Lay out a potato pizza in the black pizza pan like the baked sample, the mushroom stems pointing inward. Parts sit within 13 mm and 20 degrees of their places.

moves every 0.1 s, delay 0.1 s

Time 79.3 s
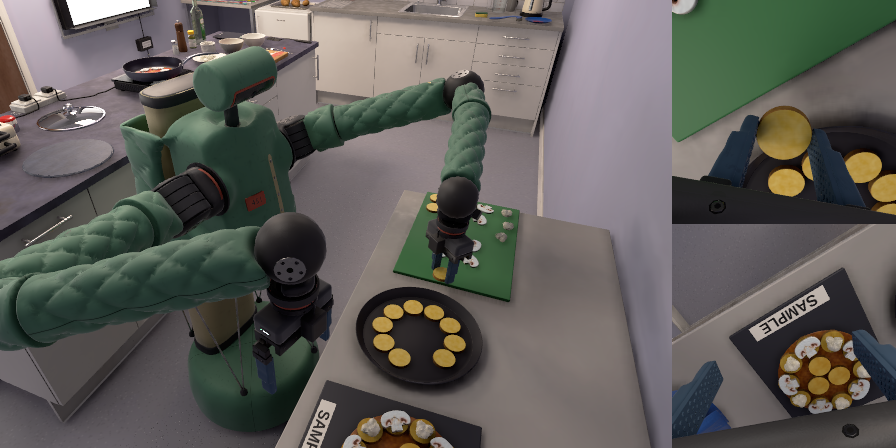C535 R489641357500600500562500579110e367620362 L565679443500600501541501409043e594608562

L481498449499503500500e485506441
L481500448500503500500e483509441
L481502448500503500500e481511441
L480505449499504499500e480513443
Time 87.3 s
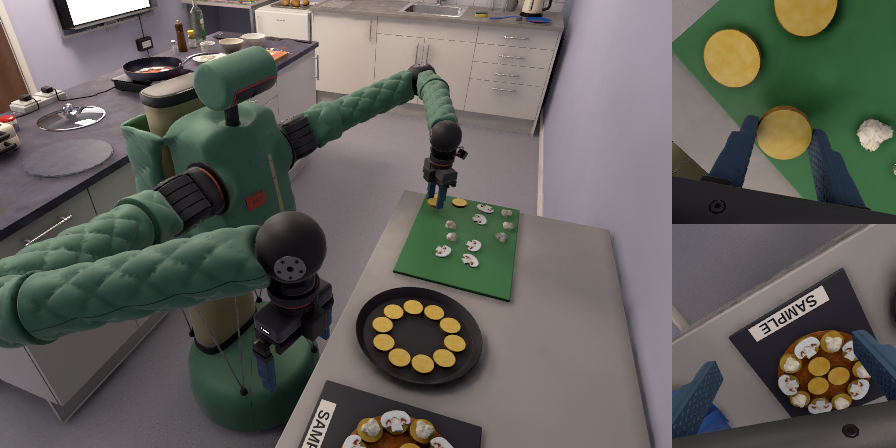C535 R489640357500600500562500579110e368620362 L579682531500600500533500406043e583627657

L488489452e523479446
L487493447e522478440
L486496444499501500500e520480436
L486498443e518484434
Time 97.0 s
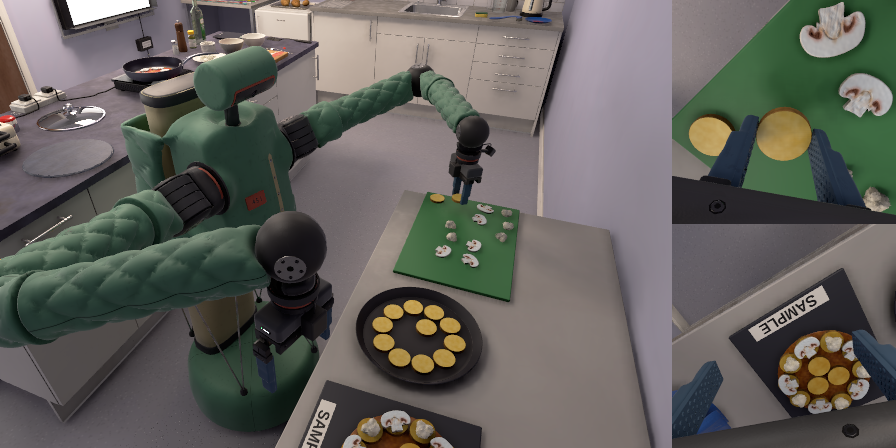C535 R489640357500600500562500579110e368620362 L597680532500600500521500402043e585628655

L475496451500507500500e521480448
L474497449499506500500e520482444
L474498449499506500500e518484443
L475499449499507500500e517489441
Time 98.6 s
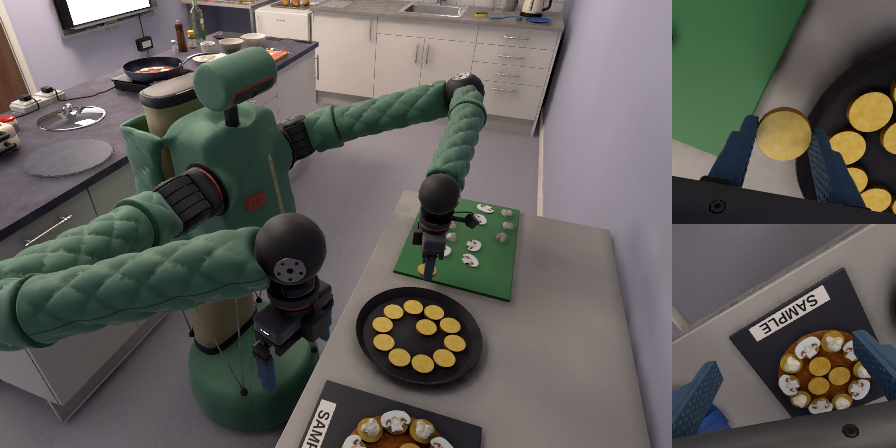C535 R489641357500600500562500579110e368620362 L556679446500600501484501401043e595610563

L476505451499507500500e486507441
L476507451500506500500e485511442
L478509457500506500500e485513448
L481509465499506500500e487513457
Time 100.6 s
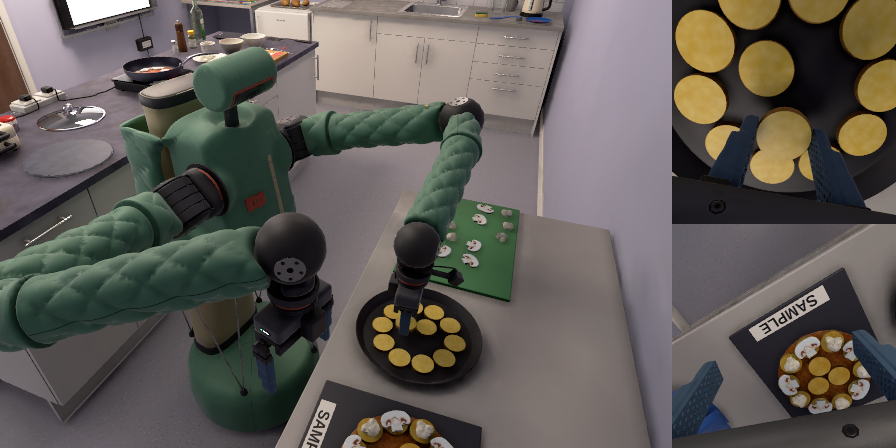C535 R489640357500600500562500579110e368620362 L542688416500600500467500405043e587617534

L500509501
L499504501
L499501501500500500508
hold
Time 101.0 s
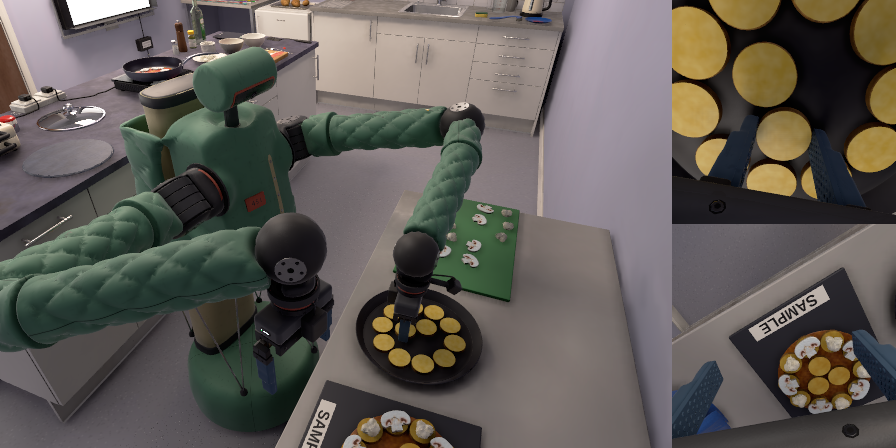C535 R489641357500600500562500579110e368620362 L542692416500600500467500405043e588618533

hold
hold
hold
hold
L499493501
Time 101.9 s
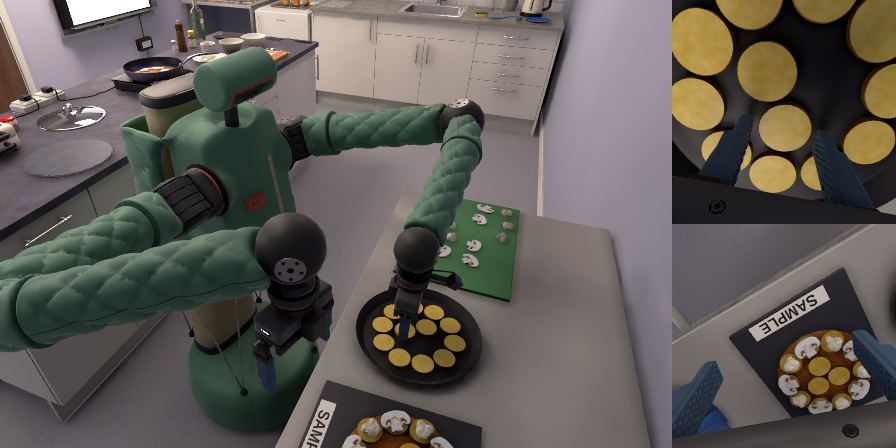C535 R489641357500600500562500579110e368620362 L543686417500600500472500404051e587614536

L512482538500482500500e509489531
L516487547500481500500e511489540
L517491553500481500500e513492547
L517496555500481500500e513497548
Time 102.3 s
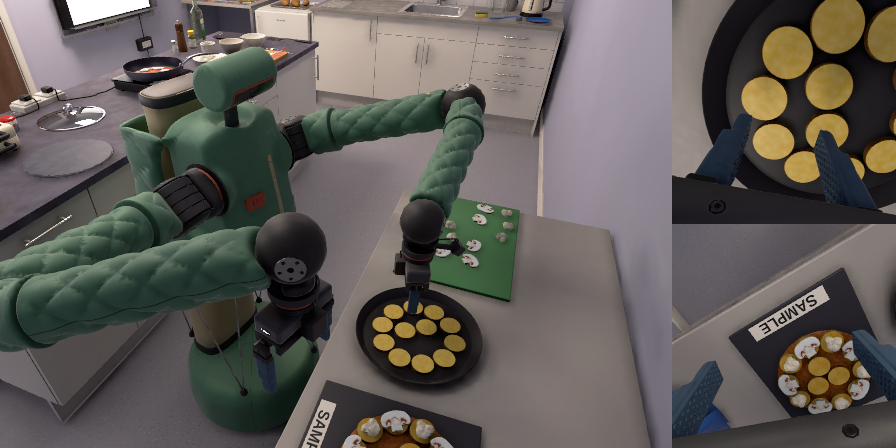C535 R489640357500600500562500579110e368620362 L548680433500600500497500400054e592608554

L518498556500481500500e511498550
L517499555500481500500e509499550
L517499554501481500500e507500550
L518499555501481500500e506503551
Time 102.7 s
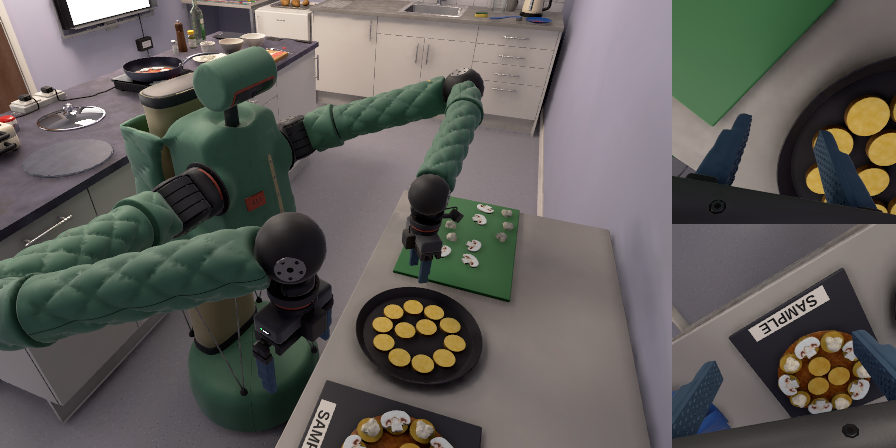C535 R489640357500600500562500579110e367620362 L555679456500600499525499403054e596606578

L518499555500482500500e503503553
L518498556500481500500e501503554
L517499556501481501500e499505554
L517498555501481500500e497507554
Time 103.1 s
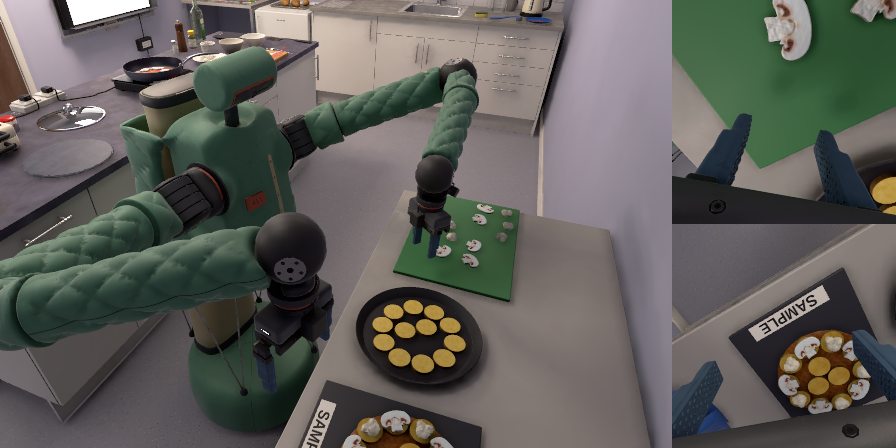C535 R489640357500600500562500579110e367620362 L562679479500600500550500413054e596607603

L518499554500481500500e494508554
L518498555500481500500e492510556
L518499555500481500500e490512555
L518499556501481500500e488515556
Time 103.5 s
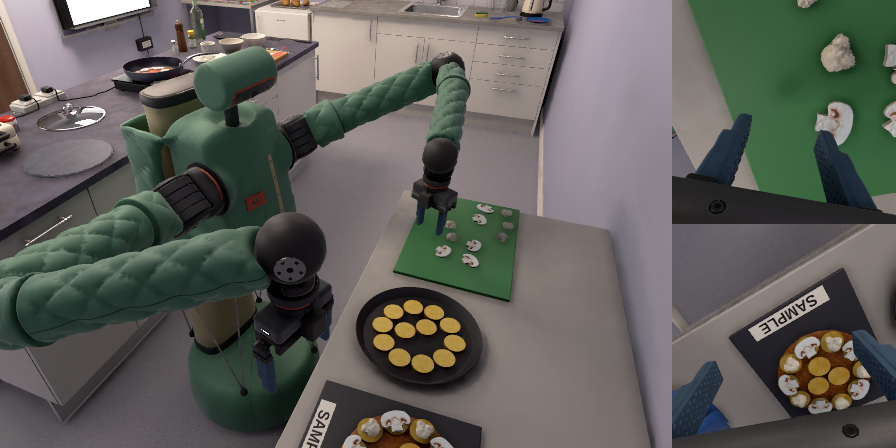C535 R489640357500600500562500579110e367620362 L570679501500600500572500430054e592610628

L518499555501481500500e486517554
L517500554500481500500e484521552
L518501555500481500500e481522553
L518503556500481500500e478524553
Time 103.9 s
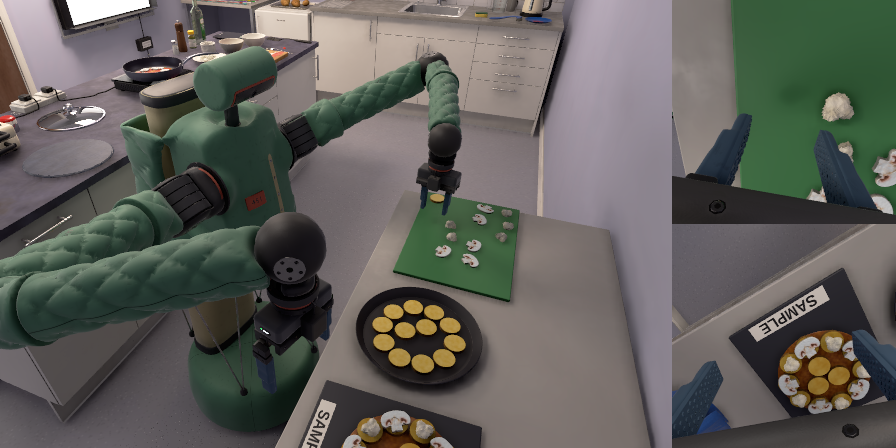C535 R489640357500600500562500579110e367620362 L577680523500600499588500452054e584619653

L517503555501481500500
L515504547501482500500
L513504540501482500500
L509503527500484500500
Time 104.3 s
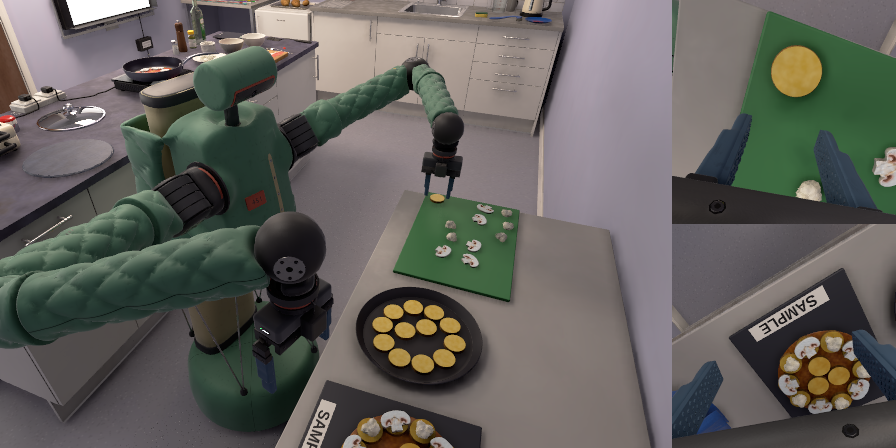C535 R489640357500600500562500579110e367620362 L584681544500600500597500478054e574630672

L505502517500488500500
L503501509500493500500
hold
hold
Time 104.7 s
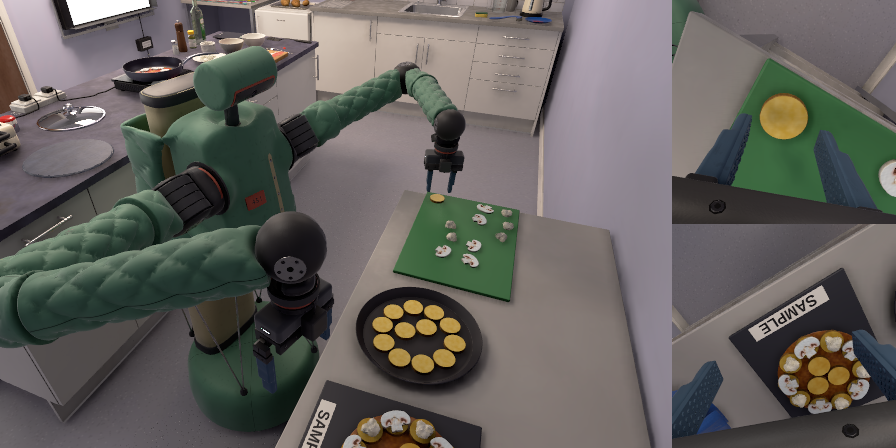C535 R489640357500600500562500579110e368620362 L586683551500600500600500492054e571633676

hold
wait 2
L498498500
hold
hold
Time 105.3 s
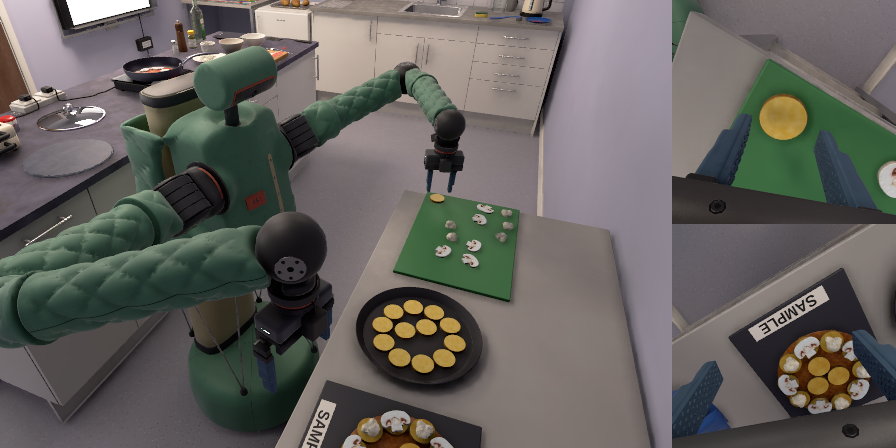C535 R489640357500600500562500579110e368620362 L586683550500600500600500492054e571633676

hold
L499508501
L499516501e503500495
L499519501
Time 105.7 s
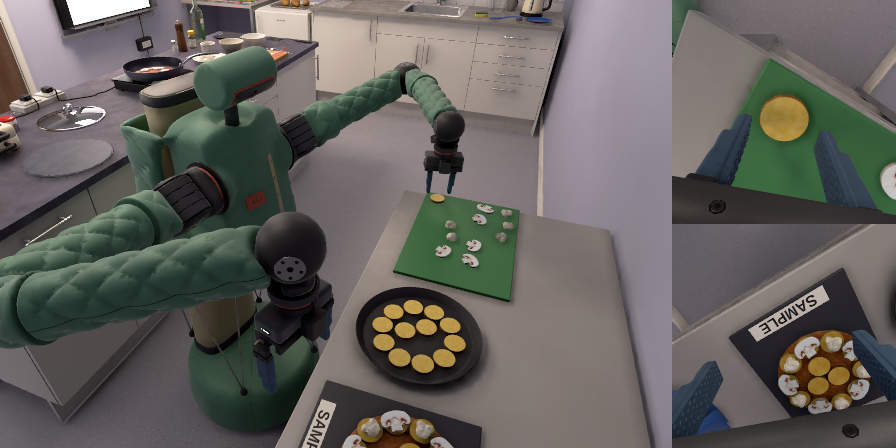C535 R489640357500600500562500579110e368620362 L586686550499600500600500492054e571633676

L499515501
L499509501
L499503501
hold
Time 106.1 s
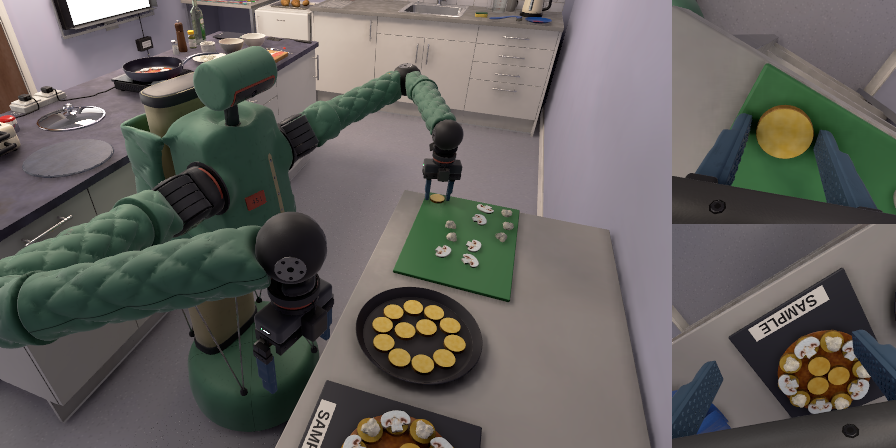C535 R489640357500600500562500579110e368620362 L586691550500600500600500492054e572634676

hold
L500499501500500500486
hold
hold
hold
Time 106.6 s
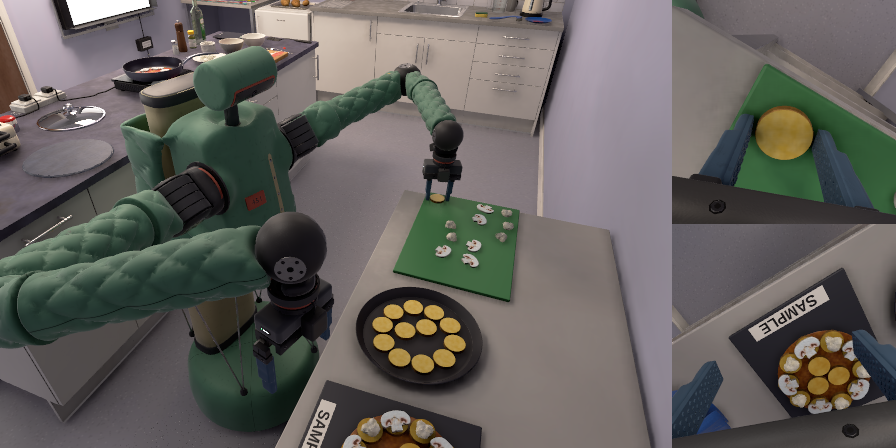C535 R489640357500600500562500579110e368620362 L586691550499600500600501492044e572635676

hold
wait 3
L499493501
L499487500
L498481495
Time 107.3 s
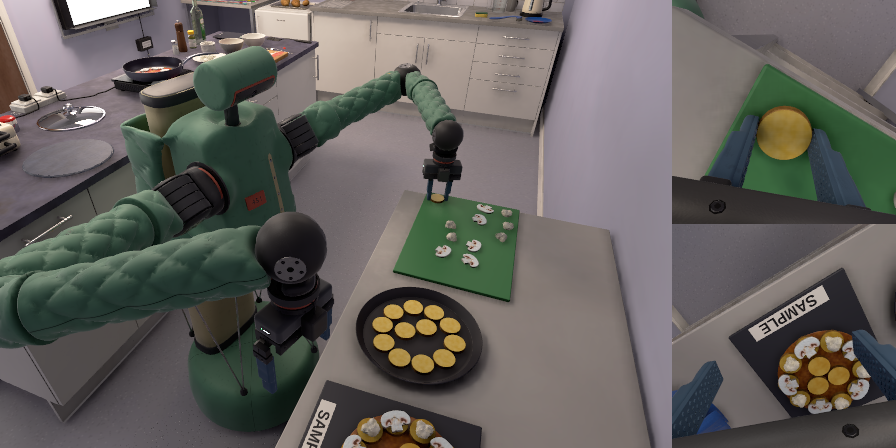C535 R489640357500600500562500579110e368620362 L586689550500600500600500492043e571634676

L496478487500499500500
L493480475e516476472
L490484464500499500500e521470461
L488489455500499499500e525470451
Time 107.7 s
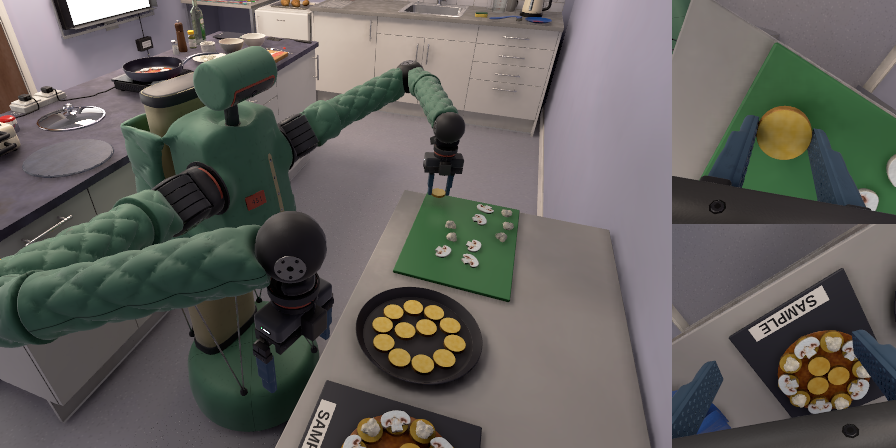C535 R489640357500600500562500579110e368620362 L584682543500600500600500493043e577626667

L486493450500498500500e526471445
L485496447e525472441
L485497447500499500500e523475439
L486499448500499500500e520479439
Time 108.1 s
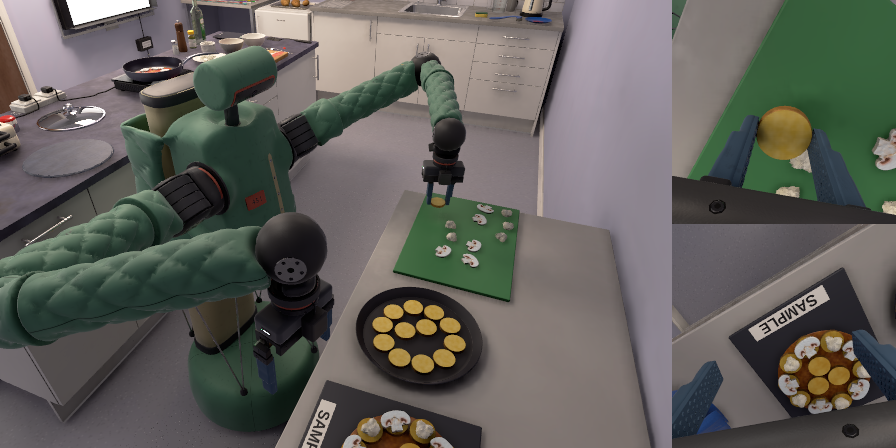C535 R489641357500600500562500579110e368620362 L579679522500600501600500495043e586614645

L486499448499499500500e517482439
L486498448499499500500e515484439
L486499449499499500500e512486439
L486499449499499500500e509487439
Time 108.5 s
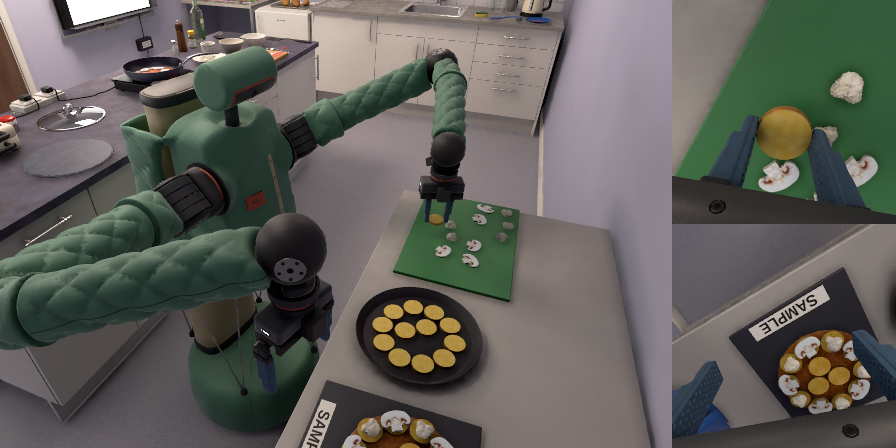C535 R489641357500600500562500579110e367620362 L573679499500600501600500497043e592606620

L486499448499499500500
L486498447499499500500
L486499449499498500500e503495439
L486499449e500495440
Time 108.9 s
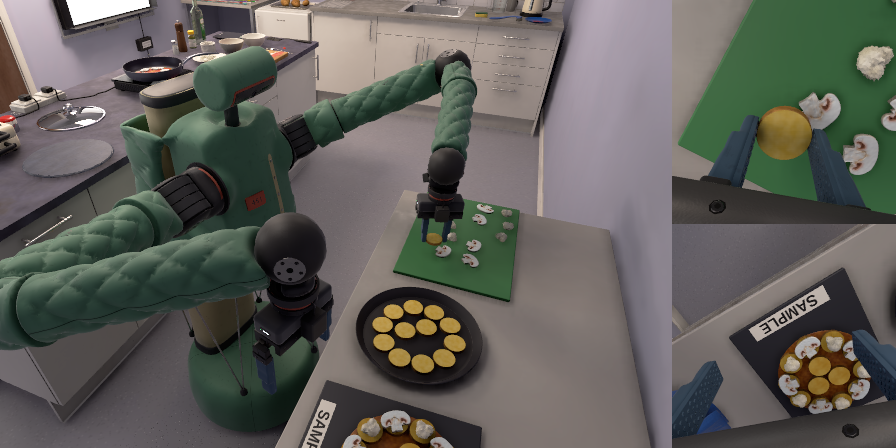C535 R489641357500600500562500579110e367620362 L568679477500600500600500498043e594602596

L486499448e497496438
L486499448500499500500e496499439
L486498449e494501441
L486498448499499500500e492503441
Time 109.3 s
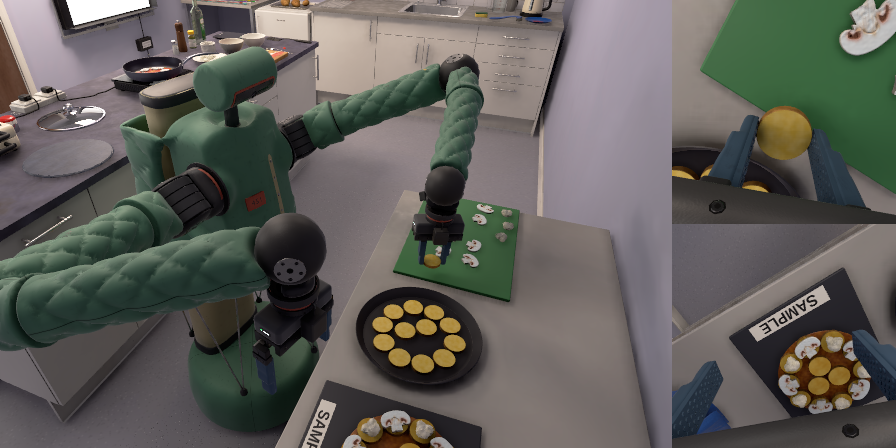C535 R489641357500600500562500579110e368620362 L562680455499600501600501500043e592599572

L487499449499498500500e490504443
L486500449e489506443
L486502448499499499500e487509442
L487505449499499499500e486512445
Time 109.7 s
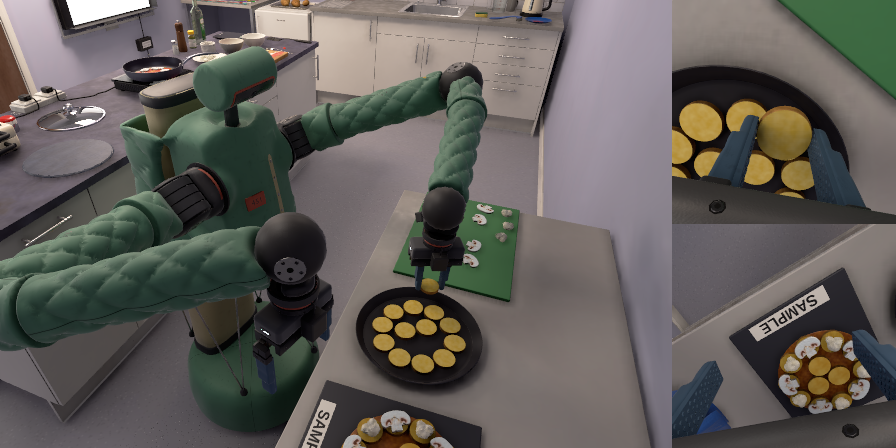C535 R489641357500600500562500579110e368620362 L556680433499600501600501502043e587600550

L487507450e484514445
L488508456499499500500e484515450
L489508463499499500500e485514457
L493507475499499500500
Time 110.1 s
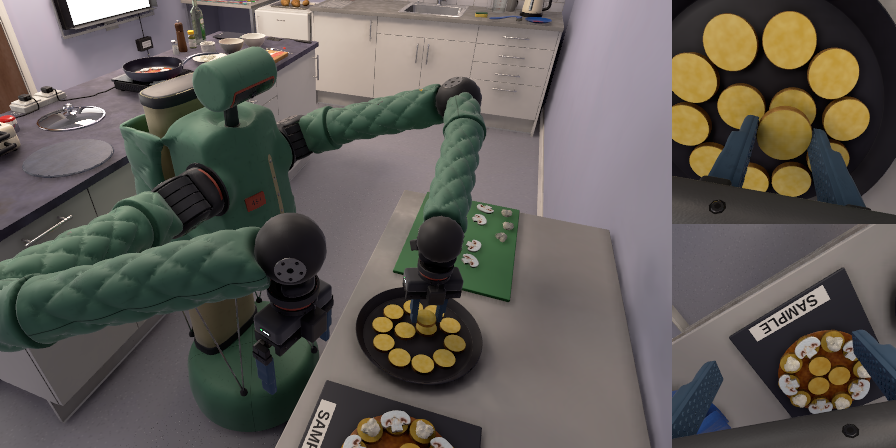C535 R489641357500600500562500579110e368620362 L551684412500600501600500504043e581604532

L496504485499499500500
L499501494
hold
hold
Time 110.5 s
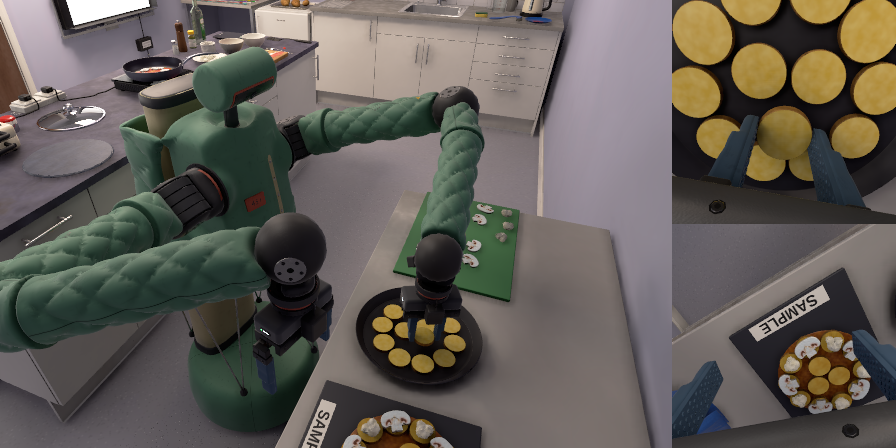C535 R489641357500600500562500579110e368620362 L550686406500600500600500505043e580605528

hold
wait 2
L500498502
hold
hold
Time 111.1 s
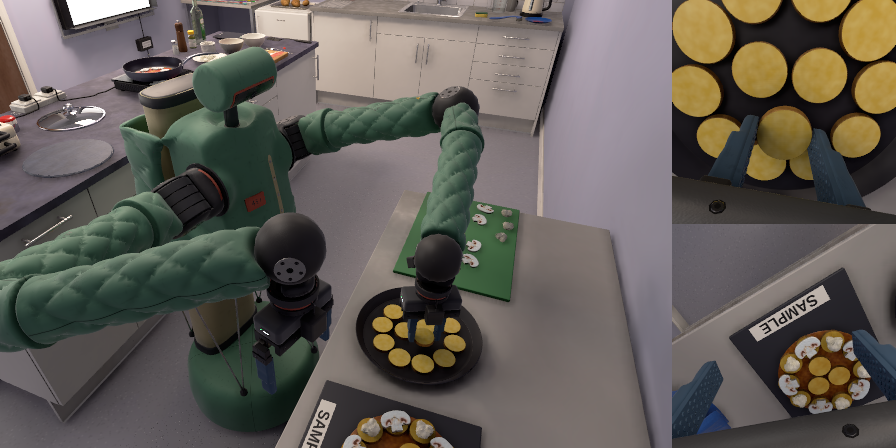C535 R489641357500600500562500579110e368620362 L550686406500600500600500505043e580605528

hold
L500507502
L500514502
L500515502
L499509502
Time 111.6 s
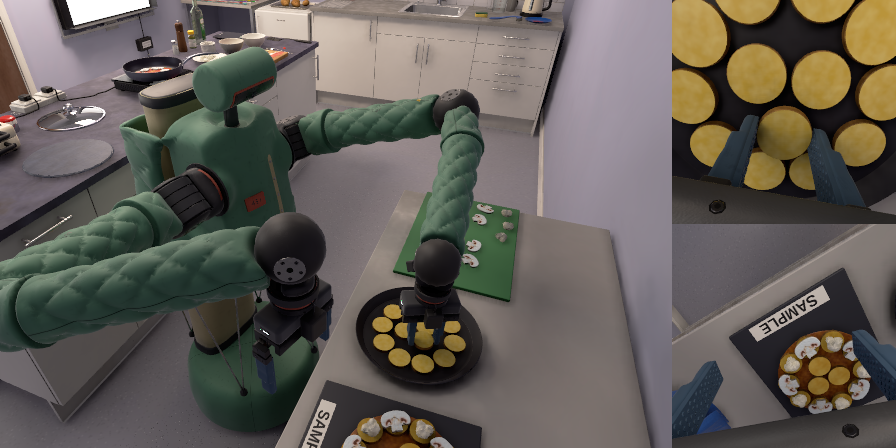C535 R489641357500600500562500579110e368620362 L550690406500600500600500505043e581608527

L499504502
L500501501500500500509
L500499501
hold
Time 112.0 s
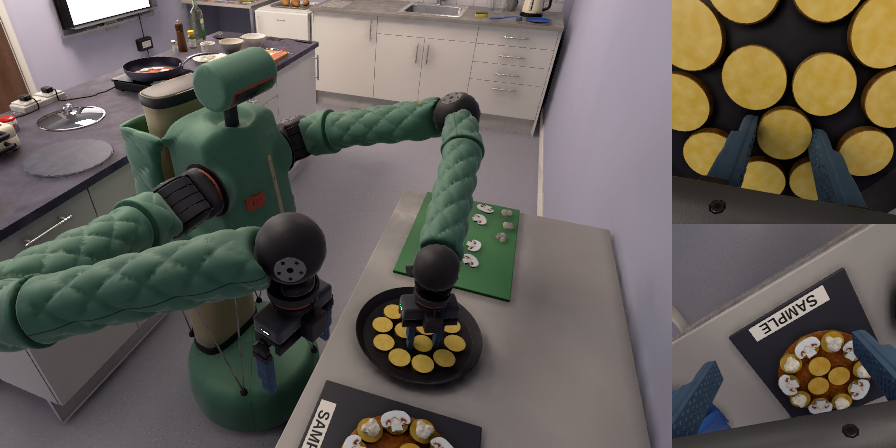C535 R489641357500600500562500579110e368620362 L550692406500600500600500505052e581609527

hold
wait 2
L500492501e496499494
L500485502
L503478507
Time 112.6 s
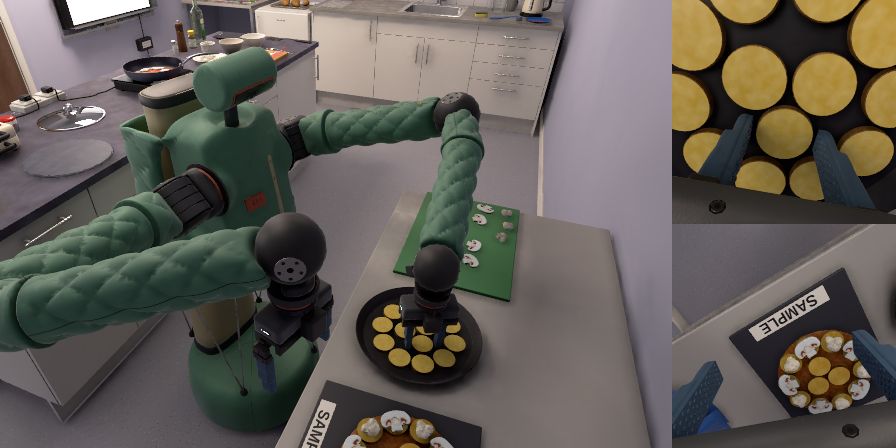C535 R489641357500600500562500579110e368620362 L550690406500600500600500505052e580607527

L508477514500500500489
L517477523
L524481532e512495528
L529488541e515498534
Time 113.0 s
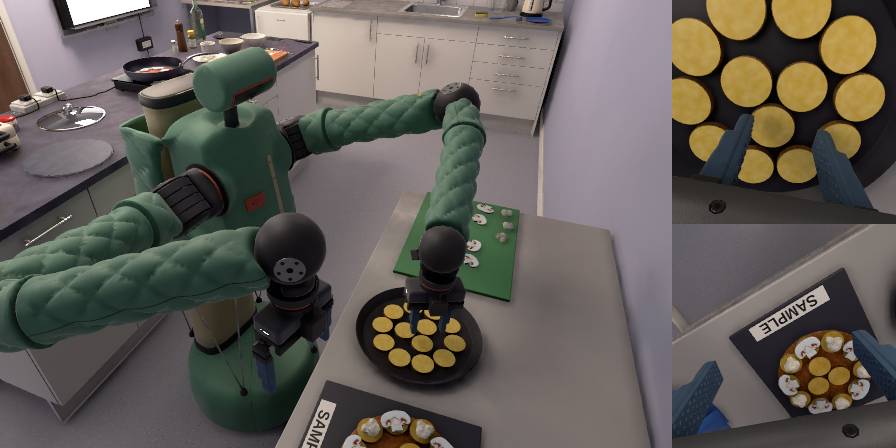C535 R489641357500600500562500579110e368620362 L555682413500600500600500505041e584603537

L533492546500501500500e517500540
L535496548e517504542
L535497548e515505541
L534499548e514508542
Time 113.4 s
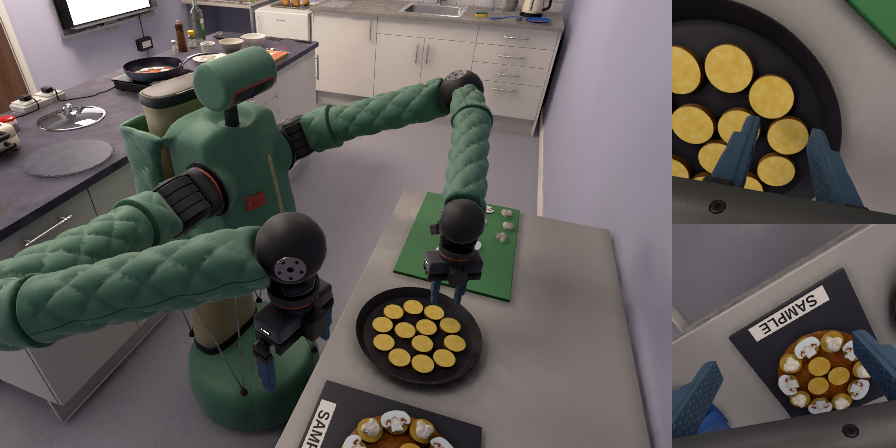C535 R489640357500600500562500579110e368620362 L568679431500600500600500504041e590602558

L534499548e513508542
L534499547500501500500e511509541
L534498547e509509542
L534499548e507509541
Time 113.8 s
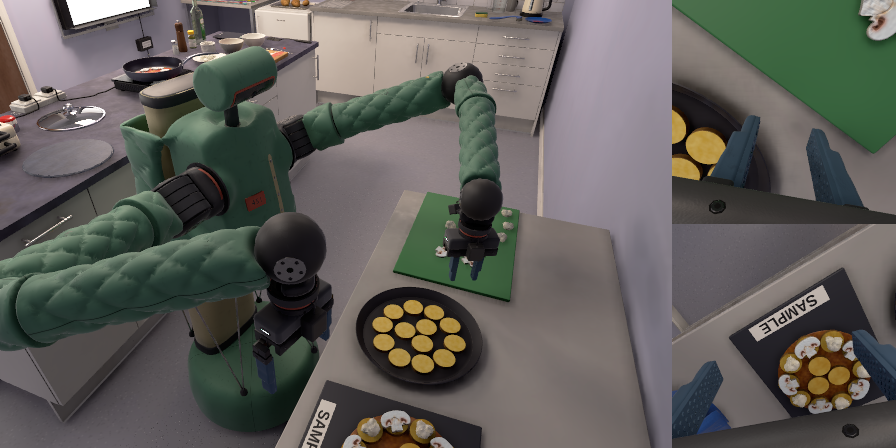C535 R489641357500600500562500579110e367620362 L583679451500600499600500503041e595604579

L534498547e506510540
L535498548e505511541
L534499547501501500500e503511539
L535499548e501510539
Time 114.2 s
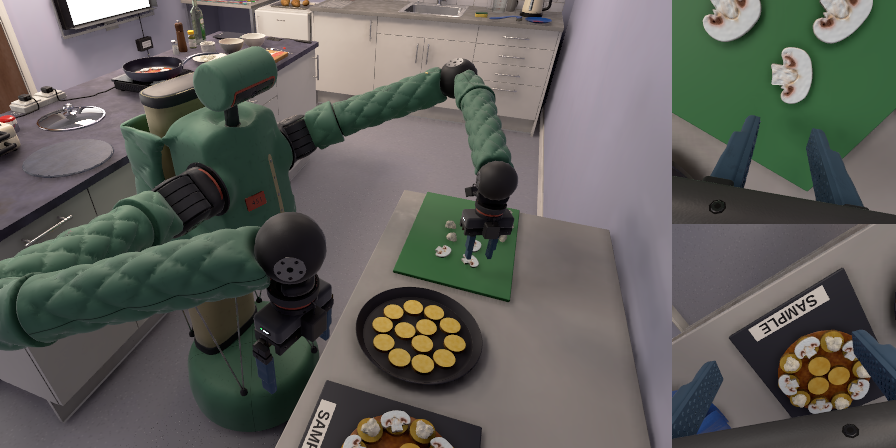C535 R489640357500600500562500579110e367620362 L597679470500600499600500503041e596607599

L535499547e500511538
L535500548e499512538
L534500548e498513537
L534502548e498516535
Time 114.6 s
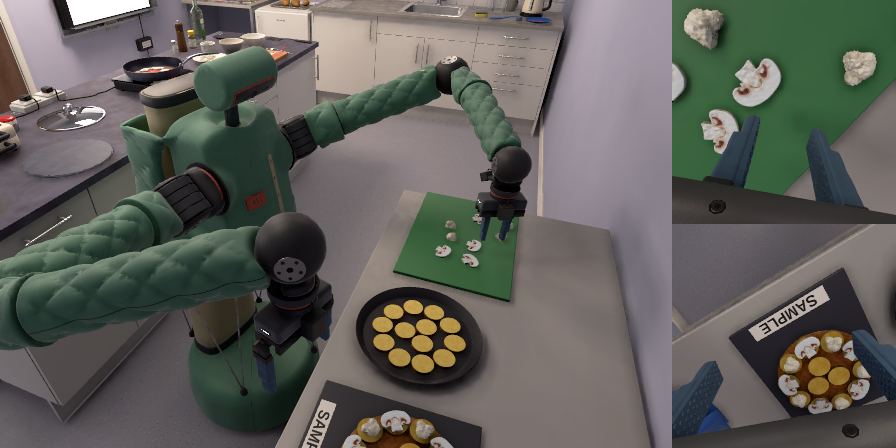C535 R489640357500600500562500579110e367620362 L611680489500600500600500502041e595611617

L534503547500501500500e497515533
L531504542e497513527
L525503535e497510521
L516503524
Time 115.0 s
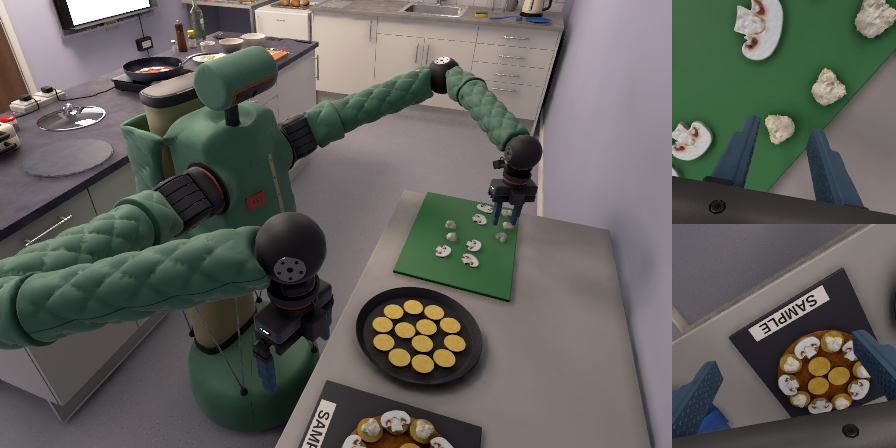C535 R489640357500600500562500579110e367620362 L625681507499600500600501501041e593616631

L510502515
L505501508
hold
hold
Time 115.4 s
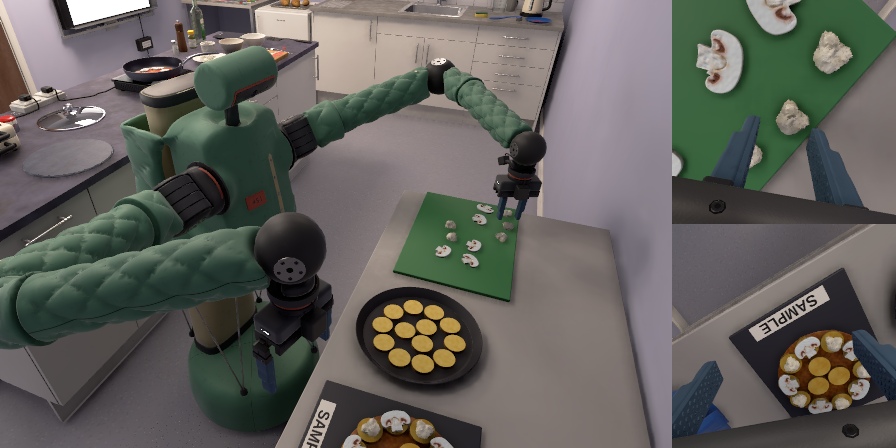C535 R489641357500600500562500579110e367620362 L629683513499600500600501501041e592618634

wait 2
L503507502500501500500
L507515502
L506519502500501500500
L503515502
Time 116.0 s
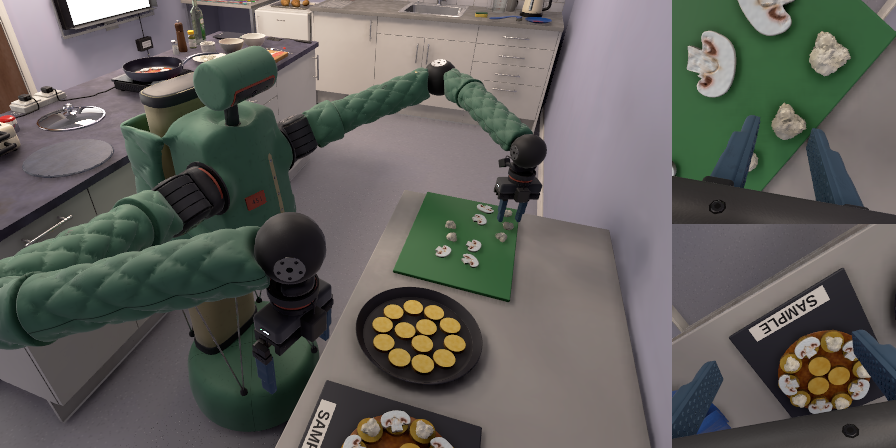C535 R489641357500600500562500579110e367620362 L630687513499600500600501500041e593620633

L501509502e502502495
hold
L499499501
hold
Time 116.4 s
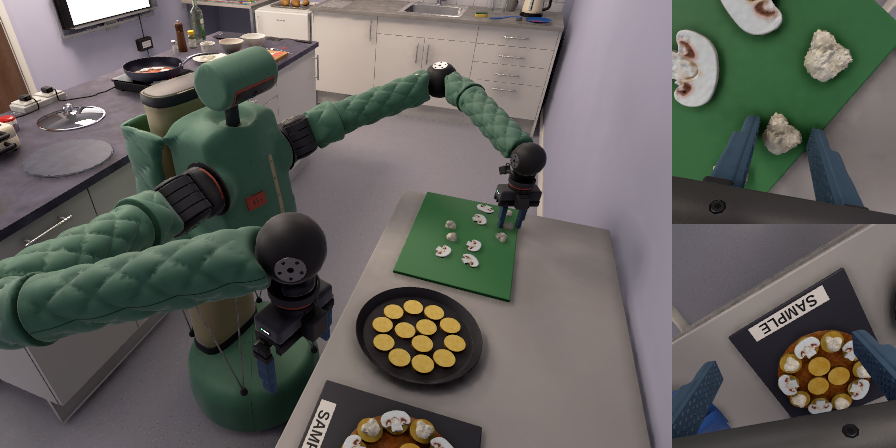C535 R489641357500600500562500579110e367620362 L631691513500600500600500500041e593620633

L500499501500501500497
L500499501500501500496
hold
L499498501499500500497
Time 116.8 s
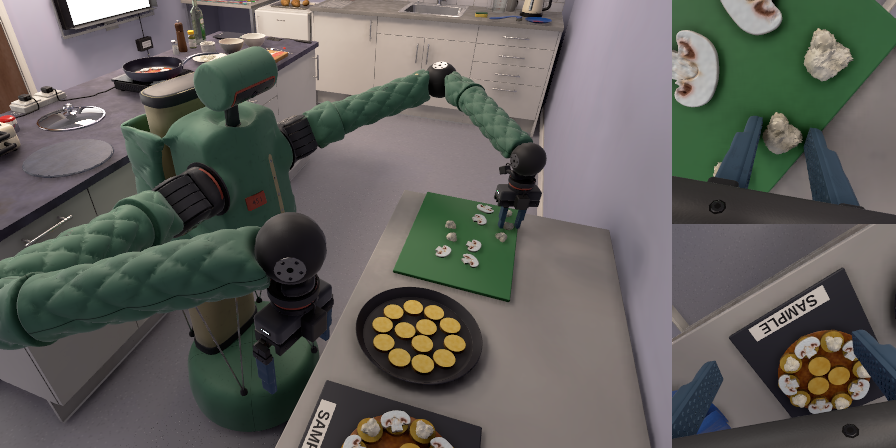C535 R489641357500600500562500579110e367620362 L631690513500600500600500499037e593620633

hold
L500499502500500500497
hold
hold
